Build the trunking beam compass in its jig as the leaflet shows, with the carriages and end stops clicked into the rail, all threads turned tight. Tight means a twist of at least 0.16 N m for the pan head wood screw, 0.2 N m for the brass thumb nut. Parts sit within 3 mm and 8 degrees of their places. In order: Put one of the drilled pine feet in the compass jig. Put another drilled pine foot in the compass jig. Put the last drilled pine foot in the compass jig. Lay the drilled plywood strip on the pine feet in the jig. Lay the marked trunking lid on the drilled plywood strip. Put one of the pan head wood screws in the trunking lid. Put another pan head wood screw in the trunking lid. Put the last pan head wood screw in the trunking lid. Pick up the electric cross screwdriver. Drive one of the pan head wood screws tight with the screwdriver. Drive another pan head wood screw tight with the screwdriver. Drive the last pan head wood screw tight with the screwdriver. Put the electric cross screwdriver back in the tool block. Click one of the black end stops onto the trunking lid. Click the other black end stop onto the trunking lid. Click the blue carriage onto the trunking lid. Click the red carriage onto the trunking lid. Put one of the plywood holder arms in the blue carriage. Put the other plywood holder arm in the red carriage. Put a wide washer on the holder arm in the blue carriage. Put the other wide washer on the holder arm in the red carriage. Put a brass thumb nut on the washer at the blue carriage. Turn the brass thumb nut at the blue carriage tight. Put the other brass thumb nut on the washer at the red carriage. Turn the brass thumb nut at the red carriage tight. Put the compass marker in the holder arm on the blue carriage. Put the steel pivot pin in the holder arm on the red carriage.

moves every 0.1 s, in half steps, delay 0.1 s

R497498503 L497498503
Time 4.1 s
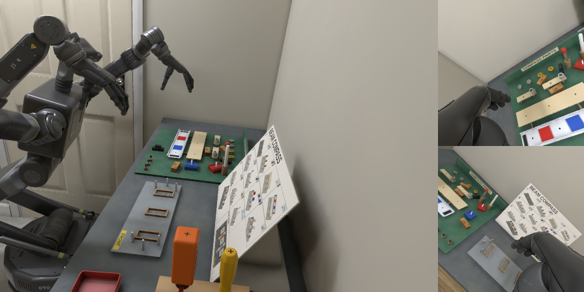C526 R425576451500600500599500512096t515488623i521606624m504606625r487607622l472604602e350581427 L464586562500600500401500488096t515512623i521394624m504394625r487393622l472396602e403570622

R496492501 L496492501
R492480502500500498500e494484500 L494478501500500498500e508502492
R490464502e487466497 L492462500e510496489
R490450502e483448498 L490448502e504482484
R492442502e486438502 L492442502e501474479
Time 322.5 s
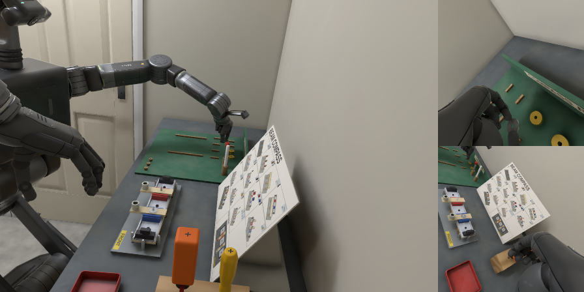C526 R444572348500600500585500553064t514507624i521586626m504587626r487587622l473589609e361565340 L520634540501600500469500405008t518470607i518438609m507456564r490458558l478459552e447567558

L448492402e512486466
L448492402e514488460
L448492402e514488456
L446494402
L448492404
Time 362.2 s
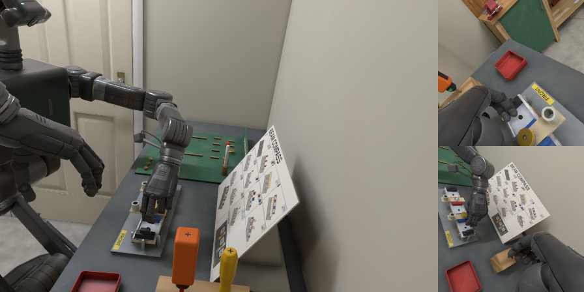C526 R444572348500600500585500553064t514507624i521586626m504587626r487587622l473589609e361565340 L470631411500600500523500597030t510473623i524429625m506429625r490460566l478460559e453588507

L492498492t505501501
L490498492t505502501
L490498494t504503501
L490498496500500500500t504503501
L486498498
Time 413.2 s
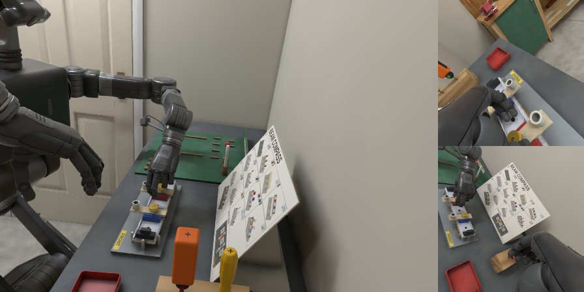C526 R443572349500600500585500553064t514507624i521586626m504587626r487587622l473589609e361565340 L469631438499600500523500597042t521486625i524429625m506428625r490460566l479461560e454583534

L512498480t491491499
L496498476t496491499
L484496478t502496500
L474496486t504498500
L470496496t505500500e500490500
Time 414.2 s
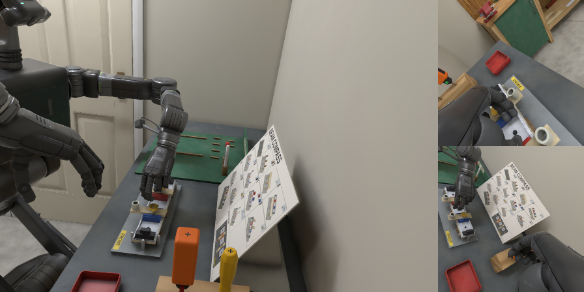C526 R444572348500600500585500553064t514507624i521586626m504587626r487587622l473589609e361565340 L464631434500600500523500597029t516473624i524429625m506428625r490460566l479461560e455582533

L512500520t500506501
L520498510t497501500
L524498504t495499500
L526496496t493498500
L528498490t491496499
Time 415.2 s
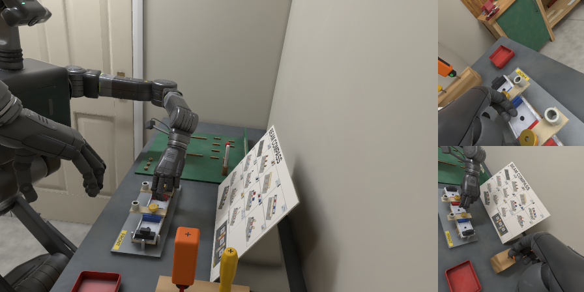C526 R444572348500600500585500553064t514507624i521586626m504587625r487587622l473589609e361565340 L471631434499600500523500597032t511476624i524429625m506428625r490460566l479461560e455583530

L472496496t504503501
L472498508t505504501
L472500518t506504501
L478502530t507506501
L488502536t507509502
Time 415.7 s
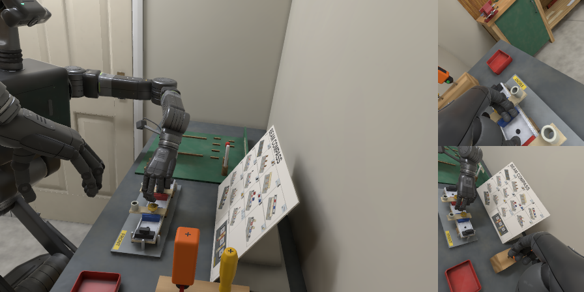C526 R444572348500600500585500553064t514507624i521586626m504587626r487587622l473589609e361565340 L465630432500600500523500597028t511471623i524429625m506428625r490460566l479461560e455582531

L504500530t503509501
L514500522t500508501
L520500510
L524498504t497502500
L526498496t496499500
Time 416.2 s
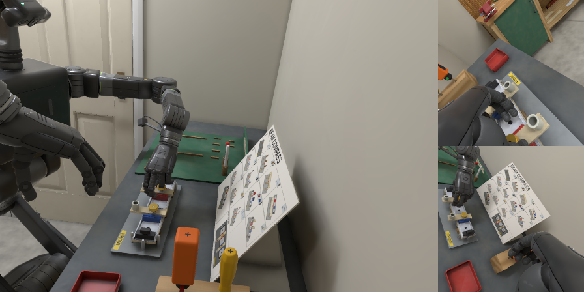C526 R444572348500600500585500553064t514507624i521586626m504587626r487587622l473589609e361565340 L466631439499600500523500597040t521484625i524429625m506428625r490460566l479461560e454583536

L526498490t494496499
L520498484t492493499
L512496480t493489499
L496496476t496488499
L484496478t499491499
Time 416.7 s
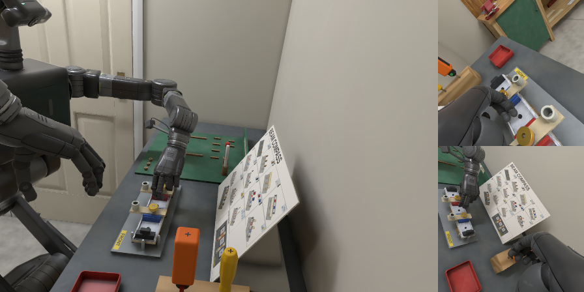C526 R444572348500600500585500553064t514507624i521586626m504587626r487587622l473589609e361565340 L472631436499600500523500597039t513483625i524429625m506428625r490460566l479461560e455583532

L474498484t501494499e502490488
L470498494t503497500
L470498508
L472500518t505502501
L482500528t504504501
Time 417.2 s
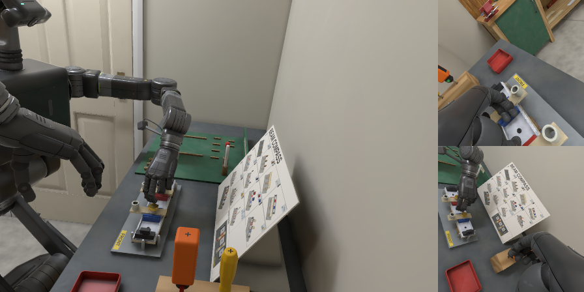C526 R444572348500600500585500553064t514507624i521586626m504587626r487587622l473589609e361565340 L466631432500600500523500597028t512472623i524429625m506429625r490460566l479461560e455582530

L490500532t504507501
L504500530t502508501
L514500524t500509501
L524500522t499508501
L530500524t497507501
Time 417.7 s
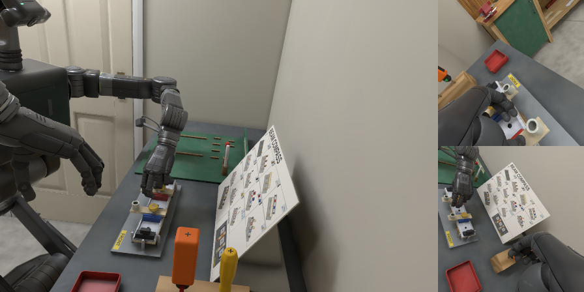C526 R444572348500600500585500553064t514507624i521586626m504587626r487587622l473589609e361565340 L464631438500600500523500597031t519475624i524429625m506429625r490460566l479461560e454582536

L524498518t494505500
hold
Lt498498500
Lt500496500
hold
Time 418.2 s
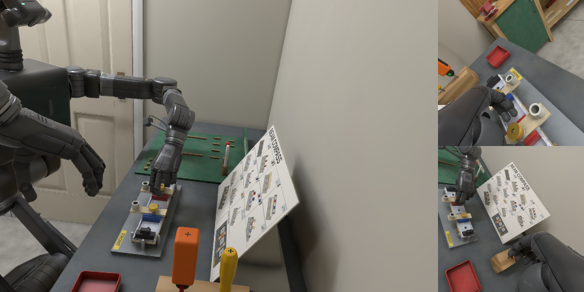C526 R444572348500600500585500553064t514507624i521586626m504587626r487587622l473589609e361565340 L469631441499600500523500597038t515482624i524429625m506429625r490460566l479461560e454583538

L500498500
L504498498t500498500
L506498494
L506496492
L504496490t499496499
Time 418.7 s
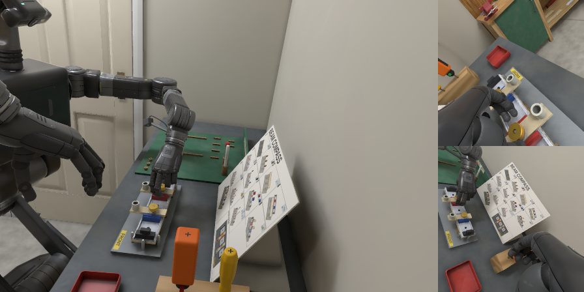C526 R444572348500600500585500553064t514507624i521586626m504587625r487587622l473589609e361565340 L469631440499600500523500597036t516480625i524429625m506429625r490460566l479461560e454583537

L502496488
L500498488t500494499
L500498486t500492499
L502498486t501491499
L502496486t502490499
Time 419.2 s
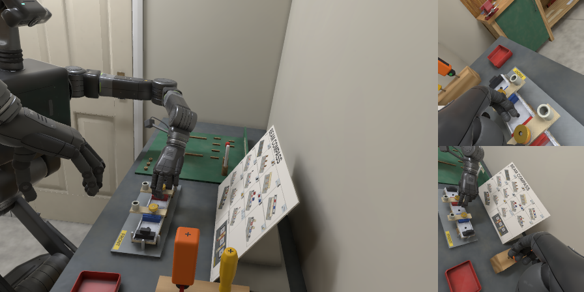C526 R444572348500600500585500553064t514507624i521586626m504587626r487587622l473589609e361565340 L471631438500600500523500597039t513483625i524429625m506429625r490460566l479461560e455583534

L498496488t503490499
L494496488
L490498490t503495499
L490498492t504497499
L490498494t504499500e500492494
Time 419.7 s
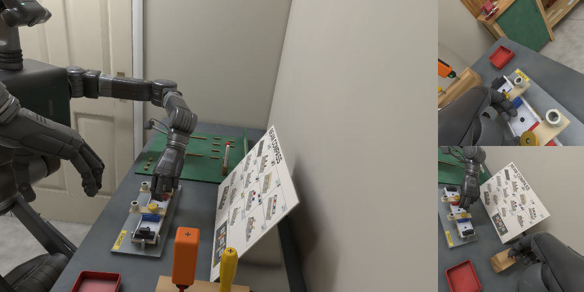C526 R444572348500600500585500553064t514507624i521586626m504587626r487587622l473589609e361565340 L471631434500600500523500597030t513473624i524429625m506429625r490460566l479461560e455583530

L488498496t504502500
L486498498t504503501
L484500500t504504501
L484500502t504505501
L484500504t504506501
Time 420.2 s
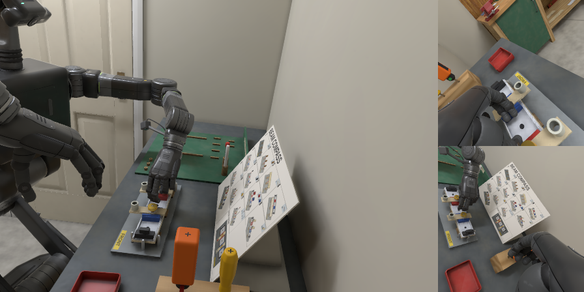C526 R444572348500600500585500553064t514507624i521586626m504587625r487587622l473589609e361565340 L469631432500600500523500597028t514472623i524429625m506429625r490460566l479461560e455582529

L486502506t504507501
L486502510t505508501
L488502514t505509502
L488502516t504510502
L490502516t502510502
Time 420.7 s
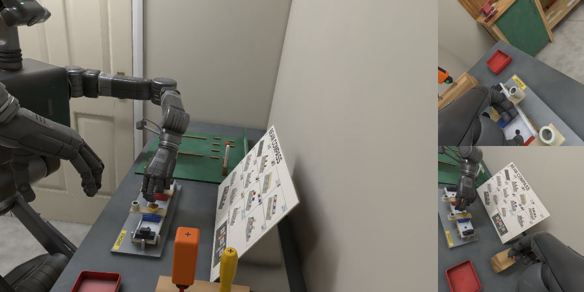C526 R444572348500600500585500553064t514507624i521586626m504587626r487587622l473589609e361565340 L465631432500600500523500597029t517473623i524429625m506429625r490460566l479461560e455582531

L494502516t500510501
L498500516t498509501
L500500518
L500500518t496506500
L502500518t495505500
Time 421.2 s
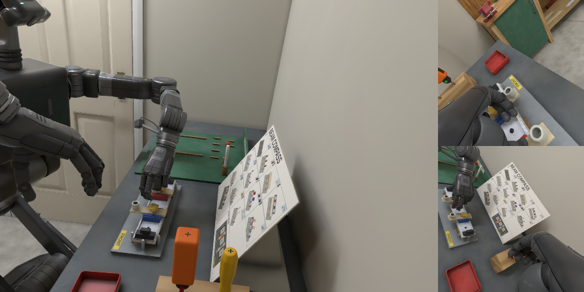C526 R444572348500600500585500553064t514507624i521586626m504587626r487587622l473589609e361565340 L464631435500600500523500597036t520480625i524429625m506429625r490460566l479461560e455582534

L504498514t495502499
L508498512t495499499
L510498510t495498499
L512498506t495498500
L514498504t494498500
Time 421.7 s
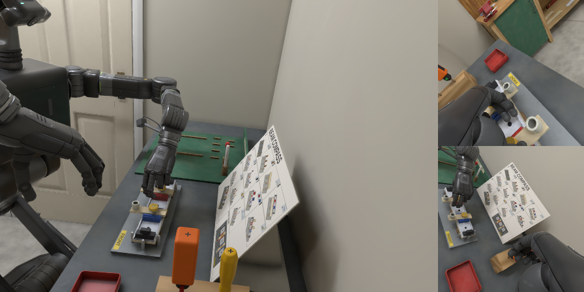C526 R444572348500600500585500553064t514507624i521586626m504587626r487587622l473589609e361565340 L465631438499600500523500597038t518482624i524429625m506429625r490460566l479461560e454582536

L514498502t493497500
L514498500t492495499
L514498498t492493499
L514498494t491491498
L512498492t493488498
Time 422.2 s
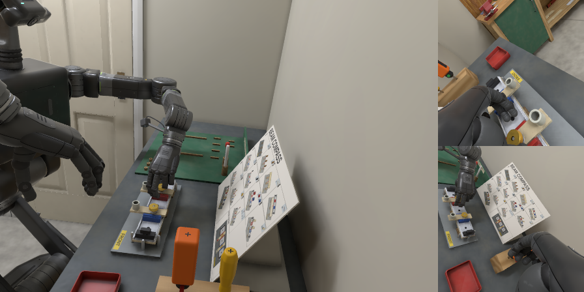C526 R444572349500600500585500553064t514507624i521586626m504587626r487587622l473589609e361565340 L468631439499600500523500597042t515485625i524429625m506429625r490460566l479461560e454583535

L508498490t496487498
L506496492t500488498
L502496492t503490499
L502498492t504494500
L500498490t505496500
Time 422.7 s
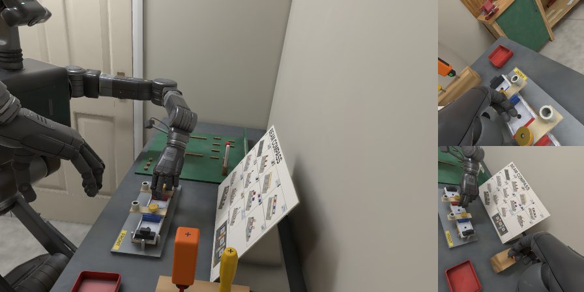C526 R444572348500600500585500553064t514507624i521586626m504587626r487587622l473589609e361565340 L471631437500600500523500597031t508474623i524429625m506429625r490460566l479461560e455583533

L498498492t506499500
L494498492t506501500
L492498492t505502501
L490498492t505503501e502490490
L488498494e502490492
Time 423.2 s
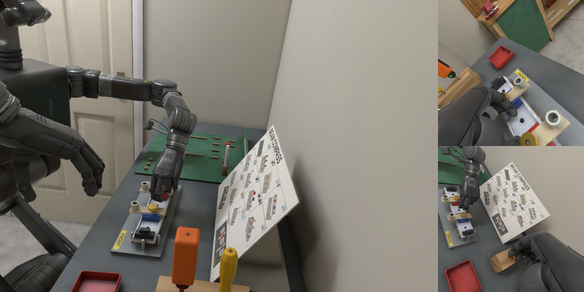C526 R444572348500600500585500553064t514507624i521586626m504587626r487587622l473589609e361565340 L471631433500600500523500597030t513474624i524429625m506429625r490460566l479461560e455583530

L486498498t505502501e500496498
L484500500t506503501
L484500502
L482500504t507504501
L482500506t508505501
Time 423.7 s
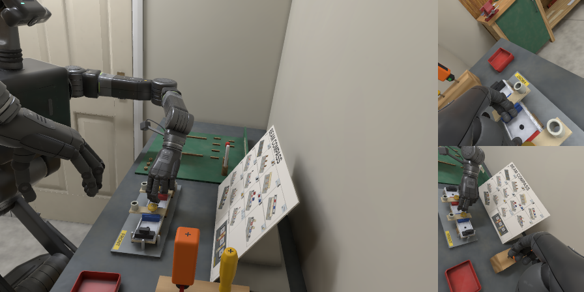C526 R444572348500600500585500553064t514507624i521586626m504587626r487587622l473589609e361565340 L468631432500600500523500597030t513474624i524429625m506429625r490460566l479461560e455582529

L484502510t508507501
L486502514t507508501
L490502516t505509501
L490502514t502509501
L494502514t499508500
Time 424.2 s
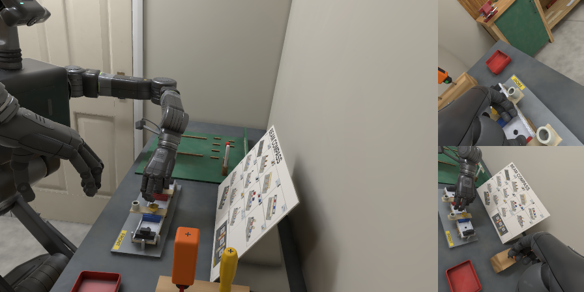C526 R443572348500600500585500553064t514507624i521586626m504587626r487587622l473589609e361565340 L465631433500600500523500597031t520475624i524429625m506429625r490460566l479461560e455582531

L496500514t497506500
L498498516t495504500
L500498516t494503500
L500498516t494501500
L502498514t494500500
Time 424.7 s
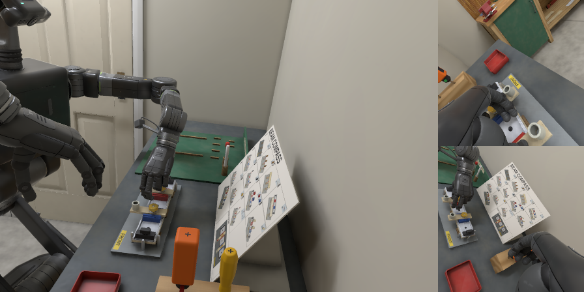C526 R444572348500600500585500553064t514507624i521586626m504587626r487587622l473589609e361565340 L464631436499600500523500597037t519481625i524429625m506429625r490460566l479461560e454582534

L508498512
L510498510t495499500
L514498508
L514498506t494500500
L516498502500500498500t492500500
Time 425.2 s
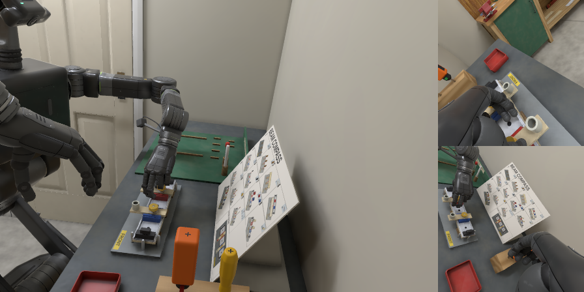C526 R443572348500600500585500553064t514507624i521586626m504587626r487587622l473589609e361565340 L465631438499600500523500597035t518479625i524429625m506429625r490460566l479461560e454582536

L518498500
L518500500t489499499
L498498502500500500500t488495498
Lt490492498
Lt494490498
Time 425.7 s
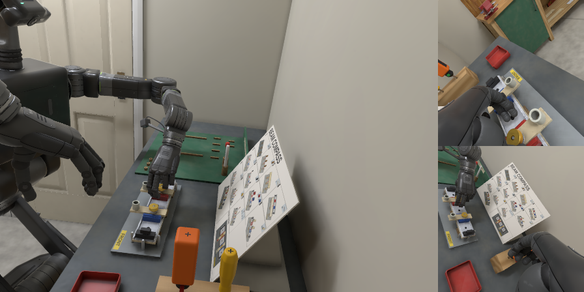C526 R444572348500600500585500553064t514507624i521586626m504587626r487587622l473589609e361565340 L467632439499600501522499598041t512485625i524429625m506429625r490460566l479461560e454582536

L498496498t497489498
Lt498487498
Lt499486498
L498496498498502500500t500486498
L496496506496502498500t501485498
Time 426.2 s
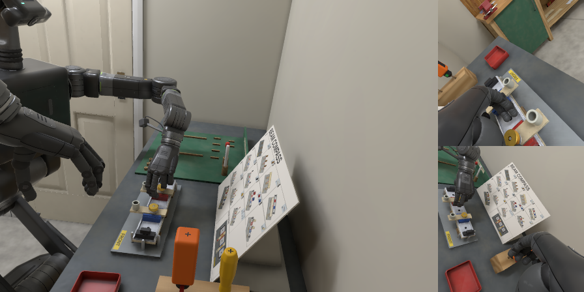C526 R444572349500600500585500553064t514507624i521586626m504587626r487587622l473589609e361565340 L467632440499600501522499598040t511483624i524429625m506429625r490460566l479461560e454583536

L492494512496504498500t502484498
L492492510t502485498
L494488504498502500500t503488498
L496480500
L496472498t503492499
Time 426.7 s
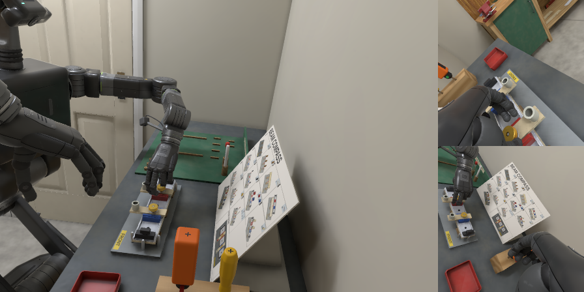C526 R444572348500600500585500553064t514507624i521586626m504587626r487587622l473589609e361565340 L466631442500600499524501597031t513475624i524429625m506429625r490460566l479461560e454583539

L498476498t501494499
Lt500497499
Lt499502500
Lt499504500
L498498502t499506501
